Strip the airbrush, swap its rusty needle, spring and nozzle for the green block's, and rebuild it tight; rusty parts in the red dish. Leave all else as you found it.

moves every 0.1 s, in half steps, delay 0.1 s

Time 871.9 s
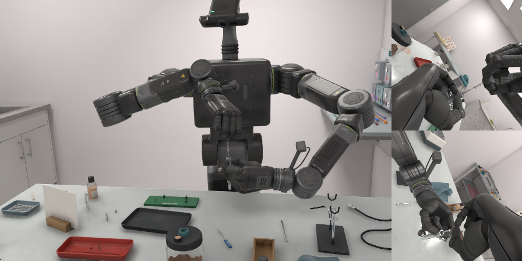C514 R518570481494597478555485418000t518537607i519552608m507543570r490541563l478539557e432549521 L516583483429483568569501572000t518464606i519445608m507455562r489457555l477458551e616556513

R501506502
hold
R499502503
hold
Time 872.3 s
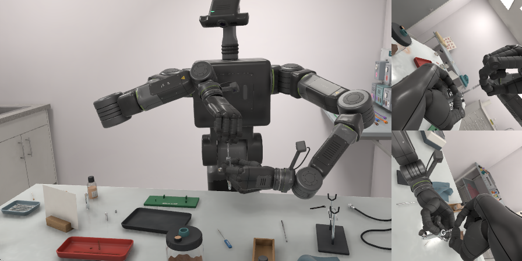C514 R518571481494597478555485418000t518537607i519552608m507543570r490541563l478539557e432550521 L516583483429483568569501572000t518465606i519445608m507455562r489457555l477458551e616556513

hold
hold
R501500502
R501504502
R501510502e496496502
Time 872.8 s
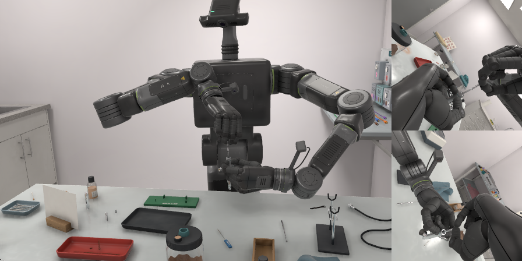C514 R518571481494597478555485418000t518537607i519552608m507543570r490541563l478539557e432550521 L516583483429483568569501572000t518465606i519445608m507455562r489457555l477458551e616556513

R501514502e501502502
R499516503499500503500e501510502
R499520503e501512502
R501520502
